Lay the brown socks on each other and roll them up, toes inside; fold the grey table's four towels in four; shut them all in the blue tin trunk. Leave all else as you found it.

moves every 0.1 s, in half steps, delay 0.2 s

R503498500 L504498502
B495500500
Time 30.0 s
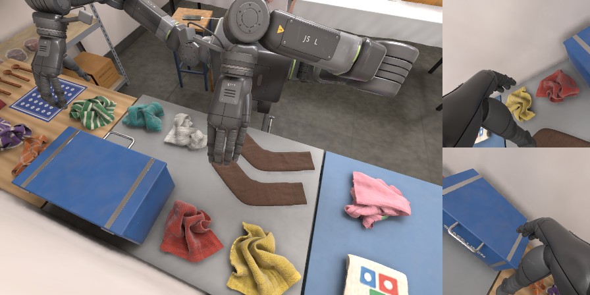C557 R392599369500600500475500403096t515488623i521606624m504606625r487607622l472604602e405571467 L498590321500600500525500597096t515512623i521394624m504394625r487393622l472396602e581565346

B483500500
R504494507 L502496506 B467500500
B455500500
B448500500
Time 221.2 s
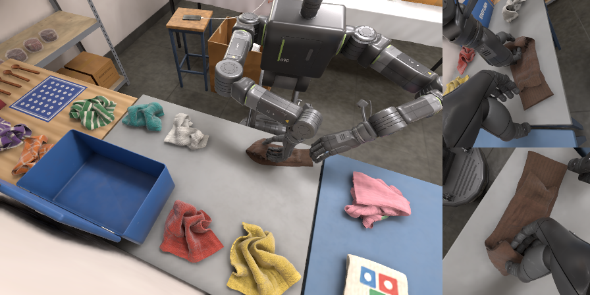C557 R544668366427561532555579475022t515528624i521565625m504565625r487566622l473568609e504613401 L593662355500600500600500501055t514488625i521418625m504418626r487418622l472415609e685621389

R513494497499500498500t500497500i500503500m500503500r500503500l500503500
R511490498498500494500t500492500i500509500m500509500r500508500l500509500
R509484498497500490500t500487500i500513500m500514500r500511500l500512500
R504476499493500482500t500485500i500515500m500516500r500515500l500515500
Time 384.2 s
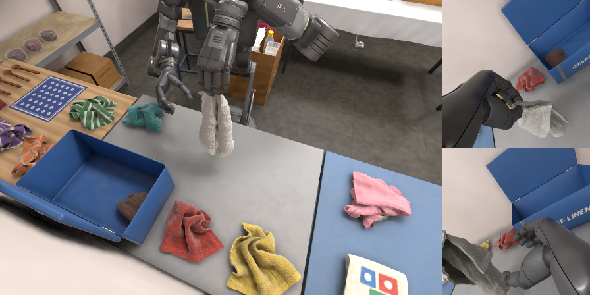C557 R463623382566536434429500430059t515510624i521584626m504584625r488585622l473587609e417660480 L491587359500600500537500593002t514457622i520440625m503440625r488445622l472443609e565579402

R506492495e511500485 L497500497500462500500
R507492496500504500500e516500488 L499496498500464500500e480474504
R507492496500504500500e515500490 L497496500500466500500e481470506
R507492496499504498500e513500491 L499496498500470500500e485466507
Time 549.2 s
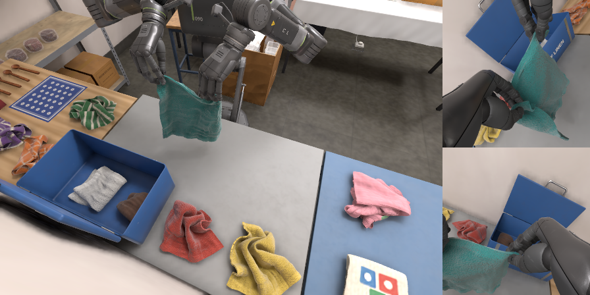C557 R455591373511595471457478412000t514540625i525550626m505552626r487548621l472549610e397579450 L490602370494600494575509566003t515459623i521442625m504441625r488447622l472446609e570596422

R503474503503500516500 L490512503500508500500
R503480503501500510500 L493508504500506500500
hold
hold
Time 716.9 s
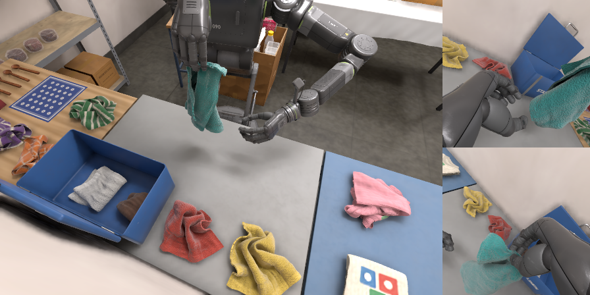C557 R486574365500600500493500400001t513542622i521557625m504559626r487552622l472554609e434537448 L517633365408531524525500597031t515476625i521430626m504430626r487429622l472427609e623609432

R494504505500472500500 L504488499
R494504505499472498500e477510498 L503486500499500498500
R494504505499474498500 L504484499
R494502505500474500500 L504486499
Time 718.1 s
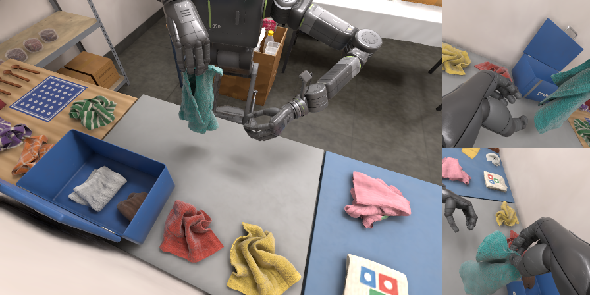C557 R484577367500600500548500412001t514542622i521558626m504558626r487552622l472554609e420547445 L521626363409534523525500597031t515476625i521430626m504430626r487429622l472427609e624605432

R495504507500472500500 L499486498500500497500
R495504507500472500500 L499484498
R495504504500472500500e501516492 L497482500499500498500
R497504505500472500500 L499484498497500497500
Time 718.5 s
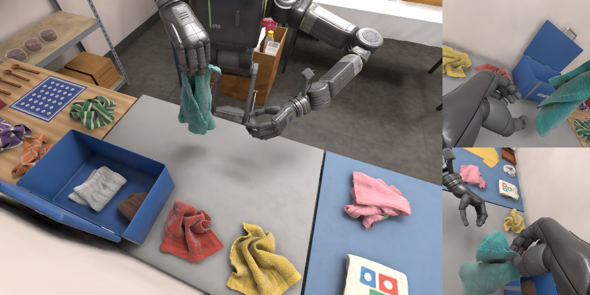C557 R483578367500600500564500423001t515542622i521558626m504558625r487552622l472554609e418552443 L521624362409535523525500597031t515476625i521430626m504430626r487429622l472427609e624603432

R497504505500474500500 L496484498
R497504505500474500500 L496484498500500497500
R495502504500474500500 L496482498500500497500
R497504505500472500500 L499482498
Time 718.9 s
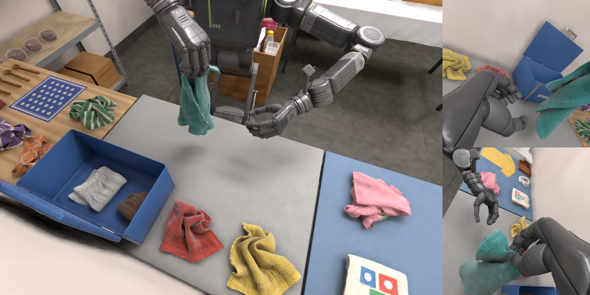C557 R482580368500600500578500437001t515542623i520558626m504558625r487551622l472554609e418555441 L521621361410536523525500597031t515476625i521430626m504430626r487429622l472427609e624601431

R495504507500472500500 L499484498499500498500
R495504507500474500500 L499484498497500497500
R497502505500474500500 L496484498
R497502505500472500500 L496484498500500497500
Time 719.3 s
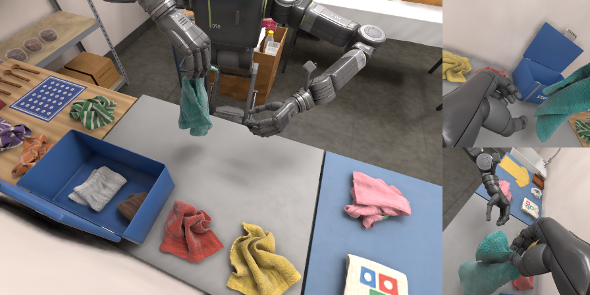C557 R482581368500600500588500453001t516542623i520558626m504557625r487551622l472554609e420559438 L521618361410537523525500597031t515476625i521430626m504430626r487429622l472427609e624600430

R495504504500472500500 L496484498500500497500
R495504504500474500500 L497482500
R497504505500478500500 L497484500499500498500
R497502505500484500500e515500495 L497488500499500498500
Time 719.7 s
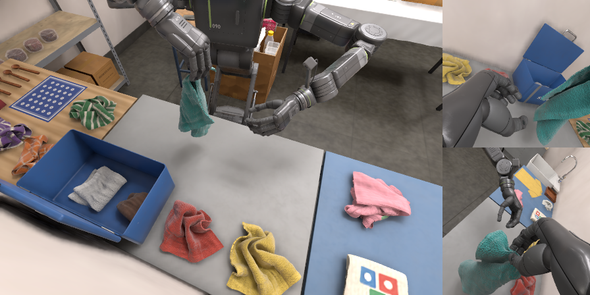C557 R481582369500600500596500471001t516542623i520558626m504557625r487551622l472554609e423561436 L521616360411539523525500597031t515476625i521430626m504430626r487429622l472427609e623598429

R497500505500488500500 L498492501
hold
hold
hold
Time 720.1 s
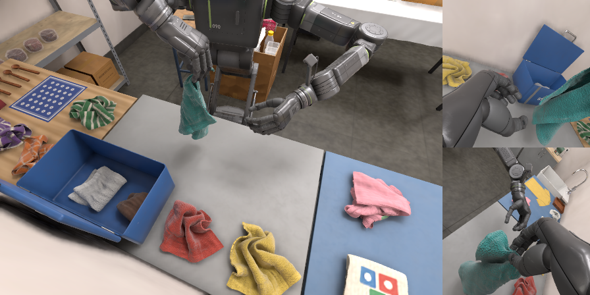C557 R481583369500600500599500483001t516542623i520558626m504557625r487551622l472554609e426562435 L520614359411540523525500597031t515476625i521430626m504430626r487429622l472427609e623597429

hold
hold
hold
hold
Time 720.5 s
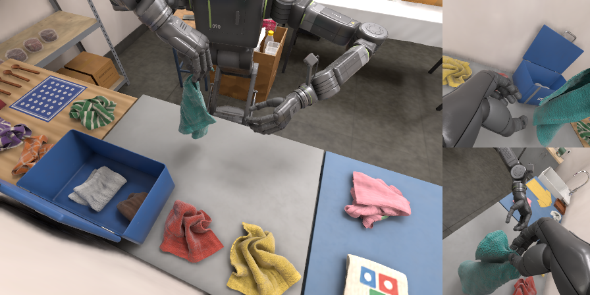C557 R481583369500600500599500484001t516542623i520558626m504557625r487551622l472554609e426562435 L521614359411540523525500597031t515476625i521430626m504430626r487429622l472427609e623597429

hold
hold
hold
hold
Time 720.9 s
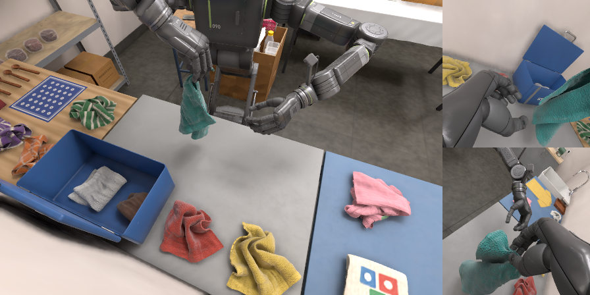C557 R481583369500600500599500484001t516542623i520558626m504557625r487551622l472554609e426562435 L521614359411540523525500597031t515476625i521430626m504430626r487429622l472427609e623597429

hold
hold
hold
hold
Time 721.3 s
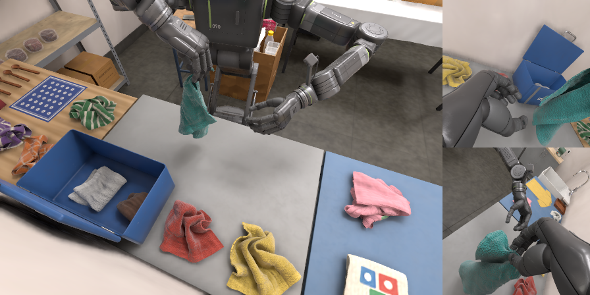C557 R481583369500600500599500484001t516542623i520558626m504557625r487551622l472554609e426562435 L521614359411540523525500597031t515476625i521430626m504430626r487429622l472427609e623597429

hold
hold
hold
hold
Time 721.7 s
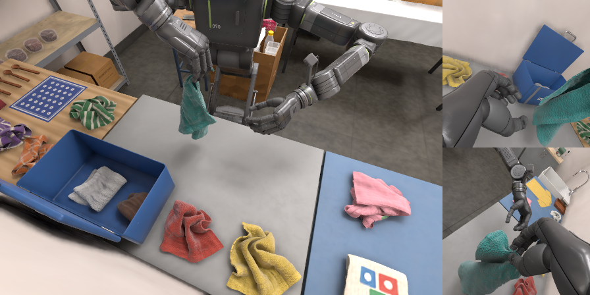C557 R481583369500600500599500484001t516542623i520558626m504557625r487551622l472554609e426562435 L521614359411540523525500597031t515476625i521430626m504430626r487429622l472427609e623597429

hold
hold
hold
L487498503500496497500
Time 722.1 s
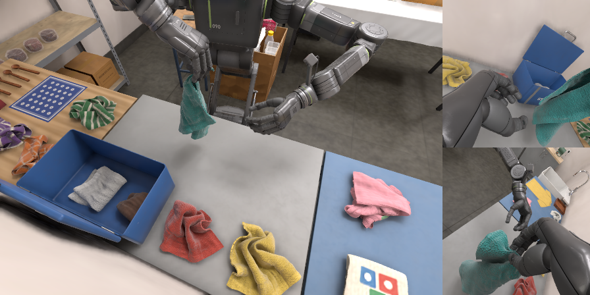C557 R481583369500600500599500484001t516542623i520558626m504557625r487551622l472554609e426562435 L521614359411540523525500597031t515476625i521430626m504430626r487429622l472427609e623597429

L476498502500490497500
L464496504499486498500
L461498504499484498500
L457496505500484497500
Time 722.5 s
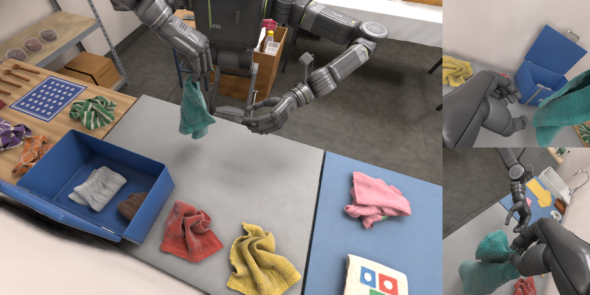C557 R481583369500600500599500484001t516542623i520558626m504557625r487551622l472554609e426562435 L518614359411541519520500598031t515476625i521430626m504430626r487429622l472427609e622596428

L458496507500484497500
L461496507499486498500
L463498506499486498500
L462500501502484499500
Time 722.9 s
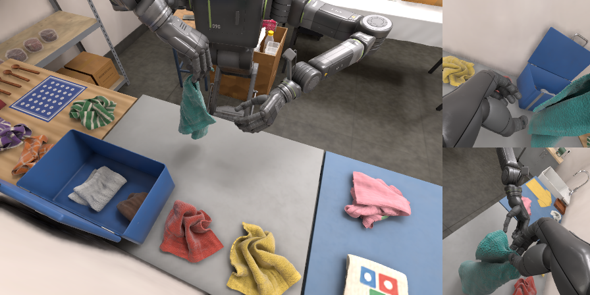C557 R481583369500600500599500484001t516542623i520558626m504557625r487551622l472554609e426562435 L509614359410543508509500600031t515476625i521430626m504430626r487429622l472427609e619589424

L454500502502482499500
L449502502499482498500
L452504502497488500500
L459510501
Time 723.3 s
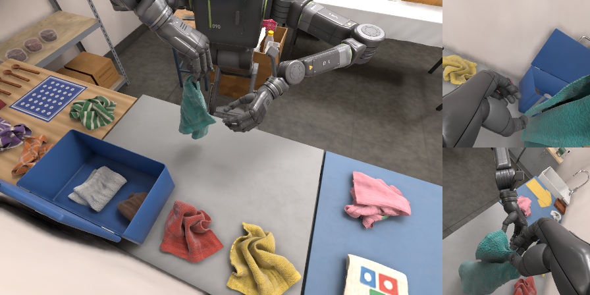C557 R481583369500600500599500484001t516542623i520558626m504557625r487551622l472554609e426562435 L500614359410544498498500600031t515476625i521430626m504430626r487429622l472427609e613596419

L464512502500498500500
L464514502
L464514502
L469512501
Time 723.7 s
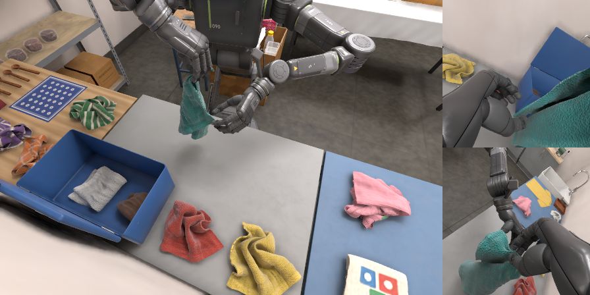C557 R481583369500600500599500484001t516542623i520558626m504557625r487551622l472554609e426562435 L493617359410544496495500600031t515476625i521430626m504430626r487429622l472427609e608599415

L476510502
L484504503e488500492
L491500502
L497498503
